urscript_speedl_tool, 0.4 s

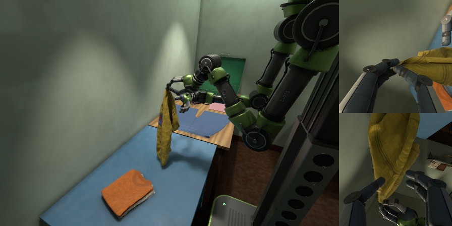R 55 387 836, -50 14 -85, 83 37 -42, 44, tips 0 -31 145, 12 30 147, -12 30 147. L 6 246 764, -86 31 41, 35 93 3, 0, tips 0 4 143, 12 -1 145, -12 -2 146. Base. Camera 742, 1 46 89, 100 -2 0

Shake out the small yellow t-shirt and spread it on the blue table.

speedl(in_tool([0.003, -0.001, 0.062, 0.00, 0.00, 0.00]), a=5) # right
rq_move(166) # right
set_thumb([0.000, 0.000, 0.000]) # right
set_index([0.000, 0.000, 0.000]) # right
set_middle([0.000, 0.000, 0.000]) # right
speedl(in_tool([0.000, 0.000, 0.000, 0.00, 0.00, 0.00]), a=5) # left
rq_move(255) # left
set_thumb([0.000, 0.000, 0.000]) # left
set_index([0.000, 0.000, 0.000]) # left
set_middle([0.000, 0.000, 0.000]) # left
set_base([0.000, 0.000, 0.000])
